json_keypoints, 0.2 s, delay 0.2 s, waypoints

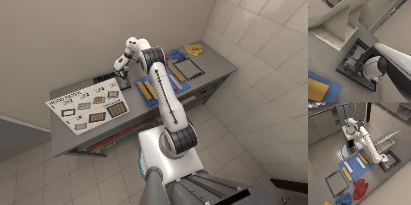R 733 190 939, 3 3 -100, -14 99 2, 0, tips 22 58 176, 34 75 178, 10 76 177, -14 61 80, -31 59 72. Base. Camera 7 136 1640, 47 -15 -87, -31 -95 0
{"arm": {"points": [728.8, 186.5, 1058.6, 734.3, 179.8, 938.5, 731.4, 199.6, 938.9], "thumb": [21.9, 58.0, 176.5], "index": [34.1, 75.1, 177.7], "middle": [10.2, 75.5, 177.4], "ring": [-14.2, 60.8, 79.7], "little": [-31.0, 59.4, 72.3]}, "base": [0.0, 0.0, 0.000]}

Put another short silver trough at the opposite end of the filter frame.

{"arm": {"points": [726.5, 336.4, 1058.5, 728.0, 330.5, 938.2, 724.4, 350.2, 938.9], "thumb": [24.5, 84.5, 165.4], "index": [30.8, 63.0, 172.6], "middle": [8.2, 62.7, 170.6], "ring": [-14.6, 60.5, 79.8], "little": [-30.3, 58.9, 72.8]}, "base": [-0.3, -0.1, 0.000]}
